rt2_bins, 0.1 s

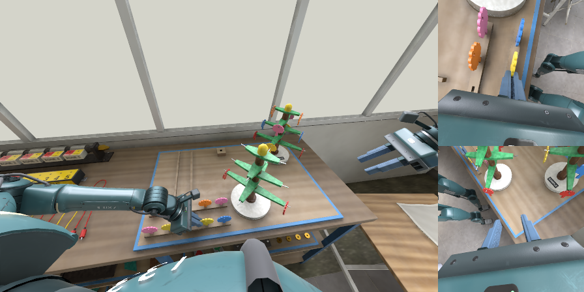R 513 -367 285, 4 58 -82, 100 -7 0, 42. L 328 139 55, 17 -48 -86, -94 -34 0, 3. Base. Camera 113 18 618, 75 16 -64, 21 -98 0

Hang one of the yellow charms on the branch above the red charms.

0 128 128 128 128 128 128 157 128 128 134 128 128 128 254 128 128 128
